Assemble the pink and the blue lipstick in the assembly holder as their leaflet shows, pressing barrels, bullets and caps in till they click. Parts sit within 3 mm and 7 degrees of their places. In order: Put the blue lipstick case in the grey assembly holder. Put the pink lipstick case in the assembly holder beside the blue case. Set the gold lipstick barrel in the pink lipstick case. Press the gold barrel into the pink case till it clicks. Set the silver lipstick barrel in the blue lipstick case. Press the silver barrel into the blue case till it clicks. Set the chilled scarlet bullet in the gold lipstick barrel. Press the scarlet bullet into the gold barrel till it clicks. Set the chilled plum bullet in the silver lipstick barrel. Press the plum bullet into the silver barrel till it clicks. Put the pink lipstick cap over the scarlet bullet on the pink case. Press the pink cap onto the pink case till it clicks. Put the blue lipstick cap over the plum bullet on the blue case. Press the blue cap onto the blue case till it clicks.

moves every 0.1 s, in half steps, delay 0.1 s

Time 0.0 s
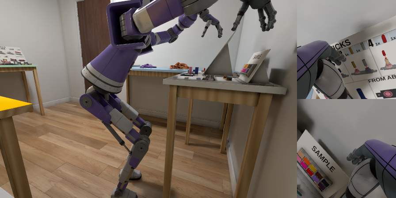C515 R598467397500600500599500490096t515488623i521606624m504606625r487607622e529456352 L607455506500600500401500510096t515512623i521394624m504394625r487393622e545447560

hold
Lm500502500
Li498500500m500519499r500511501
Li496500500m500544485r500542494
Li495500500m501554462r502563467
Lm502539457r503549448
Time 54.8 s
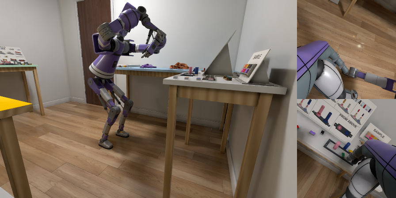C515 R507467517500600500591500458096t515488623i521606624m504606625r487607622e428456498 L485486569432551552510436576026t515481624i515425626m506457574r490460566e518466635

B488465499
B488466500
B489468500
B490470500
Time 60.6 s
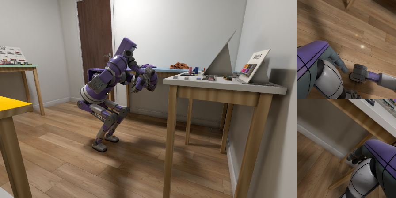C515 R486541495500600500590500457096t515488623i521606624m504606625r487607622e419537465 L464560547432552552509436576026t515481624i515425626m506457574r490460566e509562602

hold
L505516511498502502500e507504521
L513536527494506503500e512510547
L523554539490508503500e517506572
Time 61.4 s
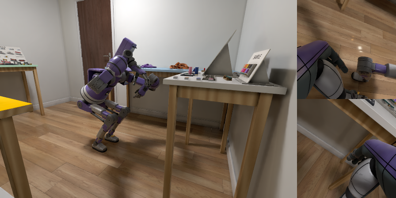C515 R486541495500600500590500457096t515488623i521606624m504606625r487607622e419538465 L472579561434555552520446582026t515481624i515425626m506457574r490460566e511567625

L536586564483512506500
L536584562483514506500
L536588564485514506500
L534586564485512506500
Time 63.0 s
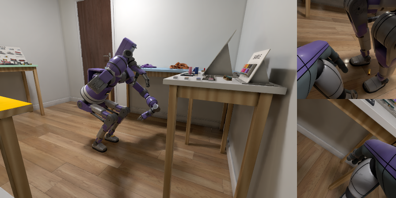C515 R486541495500600500590500457096t515488623i521606624m504606625r487607622e419538465 L474657604441566545558496582026t515481624i515425626m506457574r490460566e486594657

L423582511486510504500
L421578510492506501500
L418576508
L416572508
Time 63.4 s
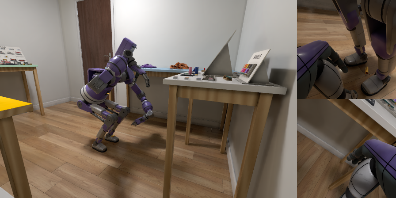C515 R486541495500600500590500457096t515488623i521606624m504606625r487607622e419538465 L458674606442568544562502579026t515481624i515425626m506457574r490460566e477601655

L420564506
L430552505
L442542505
L466524502
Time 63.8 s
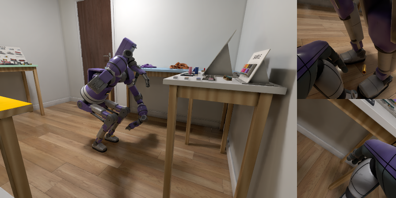C515 R486541495500600500590500457096t515488623i521606624m504606625r487607622e419538465 L443686607442568544562502579026t515481624i515425626m506457574r490460566e469606654

L490508501
hold
hold
hold
Lt515492501i500491500m499500506r500500501
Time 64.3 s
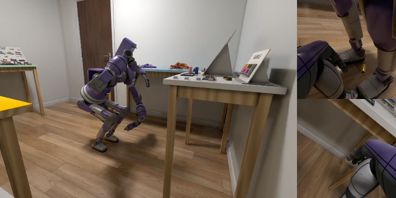C515 R486541495500600500590500457096t515488623i521606624m504606625r487607622e419538465 L441687607442569544562502579026t515481624i515425626m506457574r490460566e469606654

Lt540474494i503467495m498489531r500501515
Lt550454478i506450486m497446550r497474547
Lt535440462i510448474m498403527r493423546
Lt501439455i508471482m500405492r493403515
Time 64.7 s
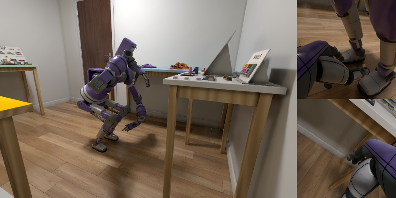C515 R486541495500600500590500457096t515488623i521606624m504606625r487607622e419538465 L441687607442569544562502579034t570437604i521373612m503402627r487432616e469606654

Lt485459469i505487489r496428486
Lt488482486i502493492r499470483
Lt494494495m500496495r500490491
Lt497498500r500494494
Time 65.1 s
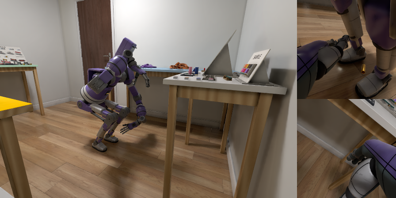C515 R486541495500600500590500457096t515488623i521606624m504606625r487607622e419538465 L441687607442569544562502579029t558397573i526358598m504347603r483359602e469606654

B506495500
B514487500
Lt501501501 B520481500
B520481499
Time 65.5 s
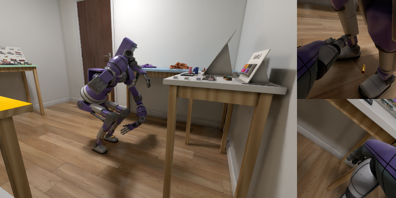C515 R489541489500600500590500457096t515488623i521606624m504606625r487607622e422538459 L444687601442569544562502579029t556396574i526357596m504347602r483355598e471606647

B515486499
Lt499500500
hold
hold
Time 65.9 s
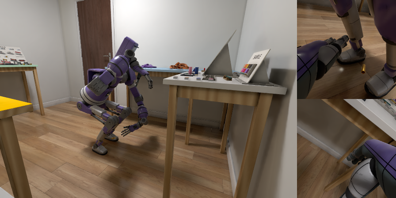C515 R491541484500600500590500457096t515488623i521606624m504606625r487607622e423538454 L446687596442569544562502579029t556396575i526357596m504347602r483355598e473606642

hold
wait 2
R500498500 L500498500
R500488500e502492502 L500488500e478500503
R500472500e504480503 L500474500e460494503
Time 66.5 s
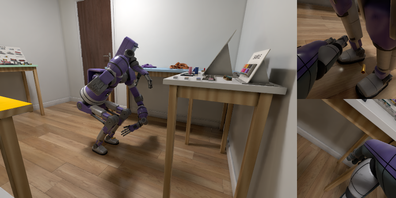C515 R490541484500600500590500457096t515488623i521606624m504606625r487607622e423537454 L446686596442569544562502579029t555396574i526357596m504347602r483355598e471606643

R498460502e503468506 L498462500e458484503
R498456502e501462506 L500458502e464478502
R500466500e499468504 L500466500e469480498
R504484498 L498482500e475492495
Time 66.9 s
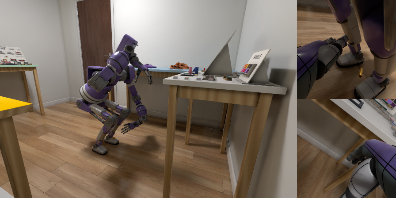C515 R490533484500600500590500457096t515488623i521606624m504606625r487607622e424531455 L446679596442569544562502579029t555396574i526357596m504347602r483355598e465603643

Le485502496
hold
hold
hold
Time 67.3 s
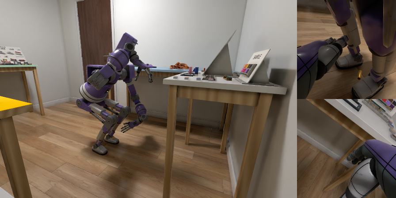C515 R491531484500600500590500457096t515488623i521606624m504606625r487607622e424529455 L446677596442568544562502579029t556396574i526357596m504347602r483355598e462603643

hold
B505496500
B513488500
B520481500
B521479500
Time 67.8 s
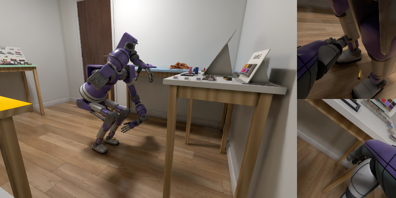C515 R492531481500600500590500457096t515488623i521606624m504606625r487607622e425529453 L447677593442569544562502579029t556396574i526357596m504347602r483355598e463603640

B516484500
B507493500
hold
hold
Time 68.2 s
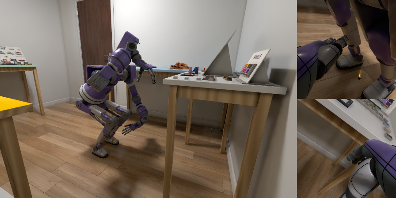C515 R495531471500600500590500457096t515488623i521606624m504606625r487607622e428529443 L450677584442568544562502579029t556396574i526357596m504347602r483355598e466603631

hold
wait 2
Li500500501
Lt510507504i498504506m500508507r500502501
Lt523532520i494516516m499544524r501525517
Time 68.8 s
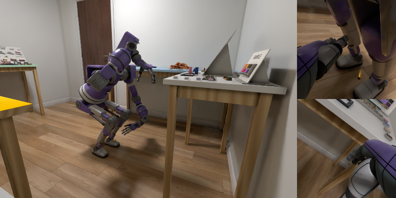C515 R495531472500600500590500457096t515488623i521606624m504606625r487607622e428529444 L450677585442569544562502579030t556397575i526357597m504347602r483355598e466603631

Lt514562538i491529522m500590509r504574517
Lt487590546i492531520m502593469r507596481
Lt456602535i495521511m503558450r506571453
Lt455565513r504527455
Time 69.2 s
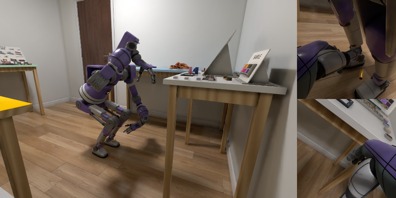C515 R495531472500600500590500457096t515488623i521606624m504606625r487607622e428529444 L450677585441568544561501579032t560465620i516388621m505449598r488449600e466603631

Lt472531498
Lt488510497m500501496r500500493
R500498500 Li500501500
R498488500e498490502 L500490500t495501499m500500499e492494497
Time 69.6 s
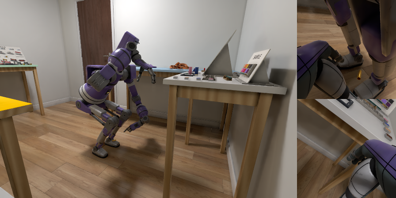C515 R495531472500600500590500457096t515488623i521606624m504606625r487607622e428529444 L450677585442568544562502579071t520511624i515394623m506456575r490460568e466603631

R498472500e496474502 L500474500t498501500e483480496
R498460502e493460505 L500462500e481468494
R500462502e493458505 L500460498e483466492
R502474500e493470505 L500472498e487474492
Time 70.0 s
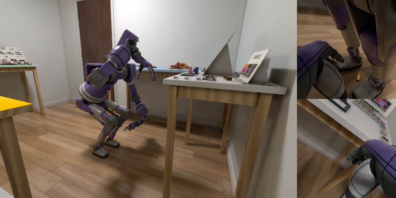C515 R495525472500600500590500457096t515488623i521606624m504606625r487607622e428524445 L450672585442569544562502579072t515513623i515395623m506457574r490460567e463599631

R504492498 L500488500e491490493
hold
hold
hold
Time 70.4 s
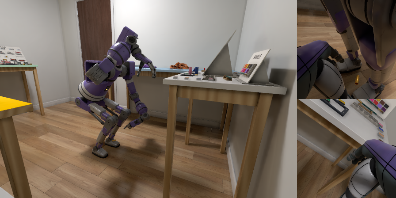C515 R495523472500600500590500457096t515488623i521606624m504606625r487607622e427520445 L450668584442569544562502579072t515512623i515395623m506457574r490460567e461596629

hold
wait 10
Lt500499501i501501501
Lt499507497i503494498
Lt499511495i503496499
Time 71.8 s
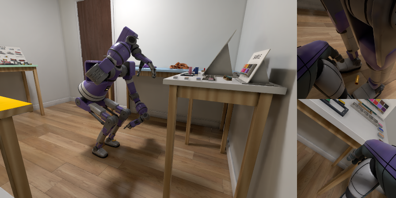C515 R495522472500600500590500457096t515488623i521606624m504606625r487607622e427520445 L450668585442569544562502579074t515514622i517393623m506457574r490460567e461596629

Lt499509496i503498499
Lt499507497i503498499
Lt500506497i503498499
Li504495498
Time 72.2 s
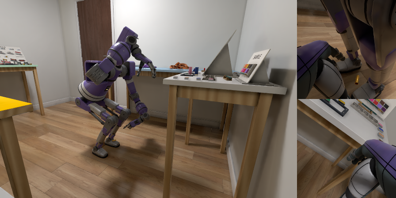C515 R495522472500600500590500457096t515488623i521606624m504606625r487607622e427520445 L450668585442569544562502579086t513525617i521390622m506457574r490460567e461596629

Li503495498
Li502495498
Li500495498
hold
Li500498499
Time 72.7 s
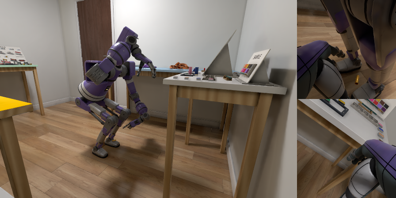C515 R495522472500600500590500457096t515488623i521606624m504606625r487607622e427520445 L450668585442569544562502579093t514528616i523382618m506457574r490460567e461596629

Li500498499
Lt500503499
Lt499503498i500498499
Li500498499
Lt500503498
Lt500502499i500498499
Li500498499
Lt500501499
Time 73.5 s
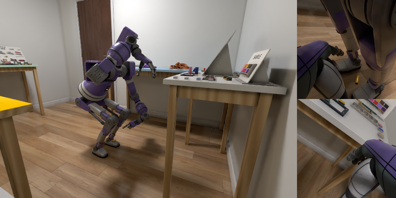C515 R495522472500600500590500457096t515488623i521606624m504606625r487607622e427520445 L450668585442569544562502579096t513530615i523378616m506457574r490460567e461596629

Li501498499
hold
Li500498499
hold
Li500498498
hold
Li500498499
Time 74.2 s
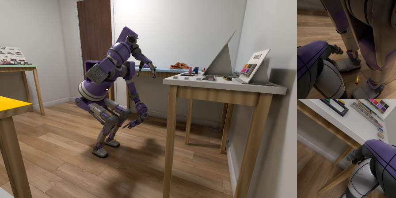C515 R495522472500600500590500457096t515488623i521606624m504606625r487607622e427520445 L450668585442569544562502579096t513531614i524375614m506457574r490460567e461596629

Lt518489506i501496497m500500506r500500501
Lt552456505i501493494m499489531r499500518
Lt564421488i502491492m497446550r497477546
Lt539399464i502489490m498403527r494426546
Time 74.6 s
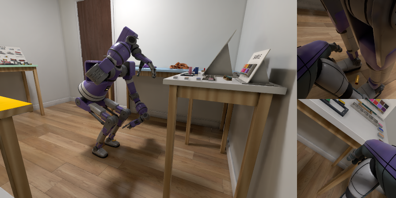C515 R495522472500600500590500457096t515488623i521606624m504606625r487607622e427520445 L450668585442569544562502579079t552504621i525369609m505452597r490461579e461596629

Lt492408457m500405492r493400511
Lt475440468i501494493r496424483
Lt467448474i500496495
Lt463455480i500497496m500496495r500491492
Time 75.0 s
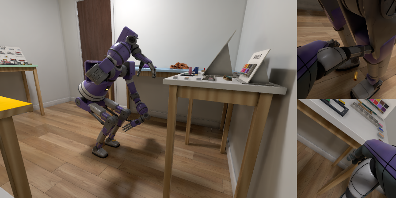C515 R495522472500600500590500457096t515488623i521606624m504606625r487607622e427520445 L452670588443570544565505576067t583435592i527358599m505348604r483359601e463595630

L486490469506494499500t454455481r500496496
L492500465499500494500t456457480
L500510464490508487500t454457478
L498520466486514484500t456463478r500501500
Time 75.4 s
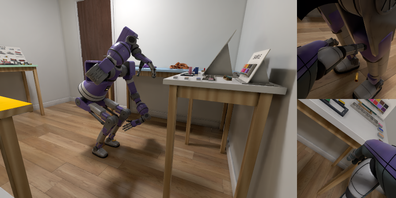C515 R495522472500600500590500457096t515488623i521606624m504606625r487607622e427520445 L454670586446574540569512571053t572420592i527357597m504347602r483357601e464596627

L497524474486516482500t459468476r500501500
L500526486484518482500t473485483r499497496
L513528492478520485500t502499498i500501501r499495494
L513530492476522487500t509502501i501501501
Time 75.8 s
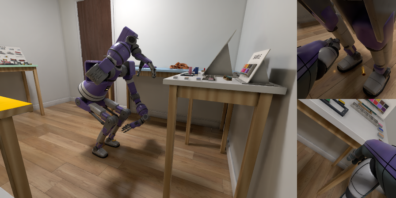C515 R495522472500600500590500457096t515488623i521606624m504606625r487607622e427520445 L455676582460585534580515558024t538390572i525356596m504347602r483359602e464596624

L511528495476522487500t512504502i501500501
L509530495474522489500t506502502
L507530495474522489500t506502501
L505530495474524489500t506502500r500501500
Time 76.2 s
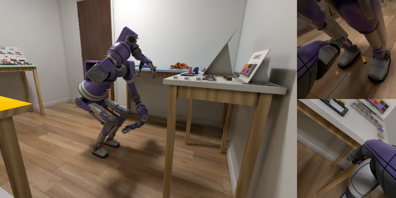C515 R495522472500600500590500457096t515488623i521606624m504606625r487607622e427520445 L458683580472593522590517540027t550394574i526356597m504347602r483358601e465597622

L503532496472524489500t506502500r500497496
L501532496472522489500t503501500
L500532498474524489500t502501500
L498532498474524489500t501501500
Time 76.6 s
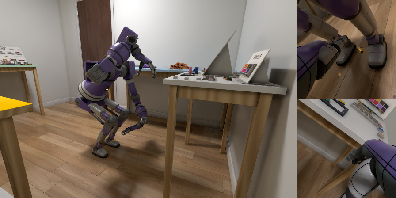C515 R495522472500600500590500457096t515488623i521606624m504606625r487607622e427520445 L458691579482598507597516519029t555396574i526356597m504347602r483358601e465597620

L498532496472522489500t501500500
L494534497473524491500
L494532497475524491500r500501500
L494532499474524489500r499497496
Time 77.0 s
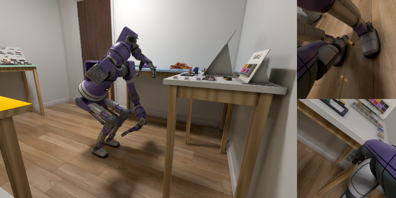C515 R495522472500600500590500457096t515488623i521606624m504606625r487607622e427520445 L458698577489599490599511499029t556396574i526356597m504347602r483359602e463598618

L492530501474522489500
L494520501485514494500
L498506498496504499500
Lr500497496
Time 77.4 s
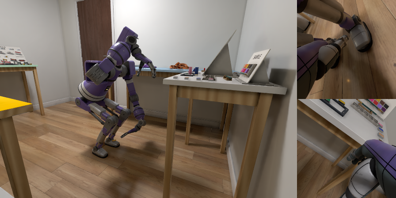C515 R495522472500600500590500457096t515488623i521606624m504606625r487607622e427520445 L457702577492597479599506487029t556396574i526356597m504347602r482358601e462598618

hold
L502498500502498500500
L504488498511490505500
L507480495521480507500
L509476493525476509500
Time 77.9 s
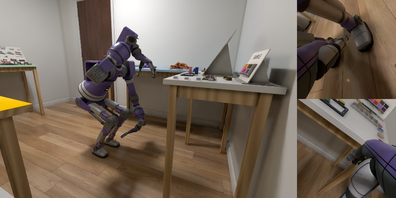C515 R495522472500600500590500457096t515488623i521606624m504606625r487607622e427520445 L457700577491598484599508493029t556396574i526356597m504347602r483358601e463598617

L507474493528476511500
L505474493528476511500
L505476495525476509500
L505474495525474509500
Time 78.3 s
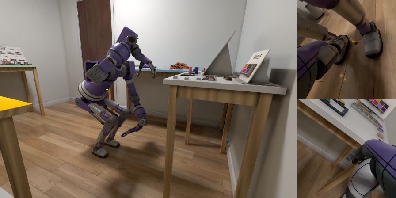C515 R495522472500600500590500457096t515488623i521606624m504606625r487607622e427520445 L458696576486599500598514511029t556396574i526356597m504347602r483358601e464598616

L503474496526476511500
L501476496528476511500
L502476498528476511500
L500476498525476509500
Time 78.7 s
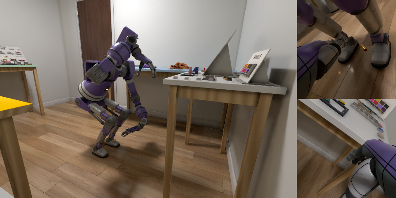C515 R495522472500600500590500457096t515488623i521606624m504606625r487607622e427520445 L459690576477596516593517532029t556396574i526356597m504347602r483358601e465598615

L500476498525476509500
L498478500526476511500
L498478500526476511500
L496478500525476509500
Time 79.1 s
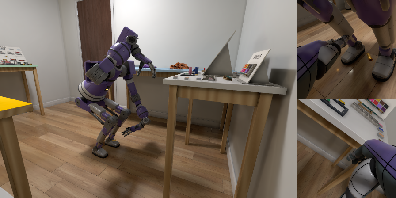C515 R495522472500600500590500457096t515488623i521606624m504606625r487607622e427520445 L458684576464588531583514554029t556396574i526356597m504347602r483358601e466597615

L496478500525476509500
L496478502528476511500
L495478505528478511500
L493480505525476509500
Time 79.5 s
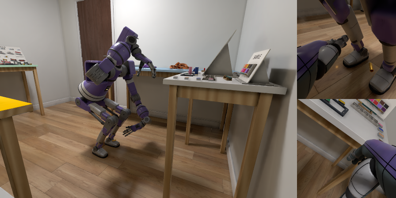C515 R495522472500600500590500457096t515488623i521606624m504606625r487607622e427520445 L457678577452578540570507571029t556396574i526356597m504347602r483358601e466597616

L492482503523478509500
L496488502515486506500
hold
hold
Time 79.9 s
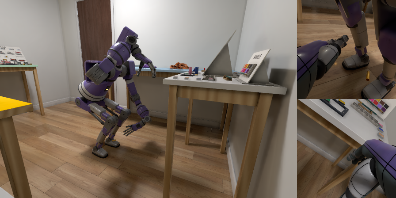C515 R495522472500600500590500457096t515488623i521606624m504606625r487607622e427520445 L455675578443569544560500580029t556396574i526356597m504347602r483358601e465597618

hold
Lt503502501i500502502m500501501
Lt518519512i496510510m499519515r500505504
Lt521548530i492523519m499573521r502547519
Lt499575544i491531522m501601488r505589499
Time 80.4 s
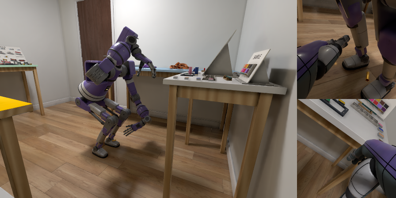C515 R495522472500600500590500457096t515488623i521606624m504606625r487607622e427520445 L455675578443569544560500580029t562401577i525360601m504352607r483360603e465597618

Lt456588538i493527516m503580458r507588460
Lt442570520m502534458r506547446
Lt460541503
Lt484517497m500502493
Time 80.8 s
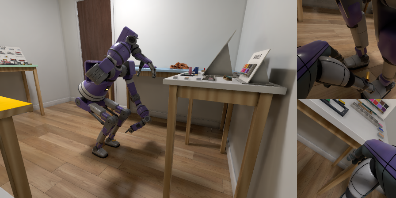C515 R495522472500600500590500457096t515488623i521606624m504606625r487607622e427520445 L455675578443570544561500580062t528502626i515394623m506456581r490460572e465597618

Lt492506498m500500495r500500497
R500506500 L500506500t494502499
R502520500e504520498 L498518500e496520499
R502536498e507536495 L498532500e492540499
